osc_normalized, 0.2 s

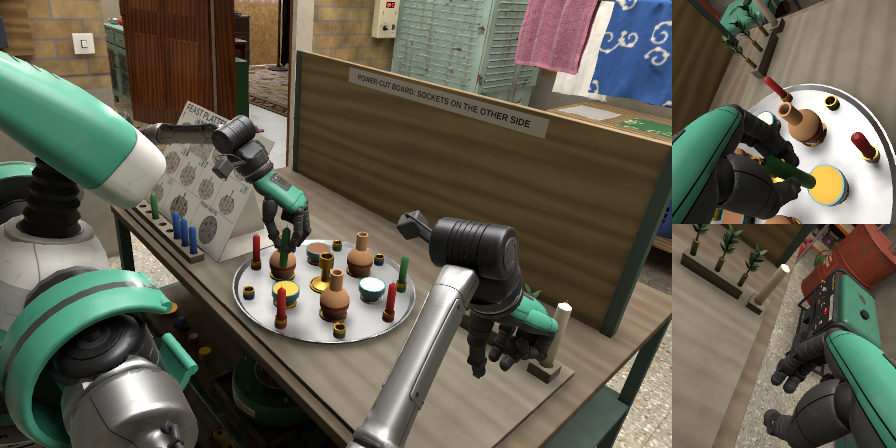R 448 -460 207, -1 0 -100, 99 -12 -1, 23, tips 15 28 124, 24 66 125, 6 66 125, -10 40 66, -22 39 59. L 471 3 153, -1 0 -100, -62 78 1, 7, tips 15 -37 124, 23 -59 125, 6 -59 125, -10 -42 56, -22 -42 51. Base. Camera -29 -672 620, 61 65 -45, 75 -65 7

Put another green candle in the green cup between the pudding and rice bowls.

[0.000, 0.000, 0.000, 0.000, 0.000, 0.000, 0.52, 0.000, 0.000, 0.000, 0.000, 0.000, 0.000, 0.000, 0.000, 0.000, 0.000, 0.000, 0.000, 0.000, 0.000, 0.000, 0.039, -0.285, -0.030, 0.004, -0.006, -0.040, 1.00, 0.000, 0.000, 0.000, 0.000, 0.000, 0.000, 0.000, 0.000, 0.000, 0.000, 0.000, 0.000, 0.000, 0.000, 0.000, 0.000, 0.000, 0.000]
